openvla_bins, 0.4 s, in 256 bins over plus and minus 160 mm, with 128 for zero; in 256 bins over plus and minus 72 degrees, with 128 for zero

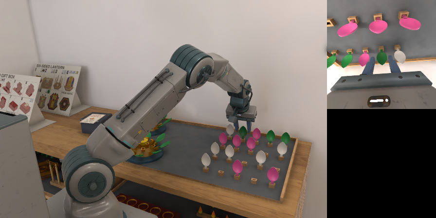R 333 82 1200, 26 71 65, -87 -12 47, 39. Base. Camera 568, -5 -94 -33

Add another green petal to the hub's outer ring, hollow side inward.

131 136 136 129 128 127 84 128 128 128
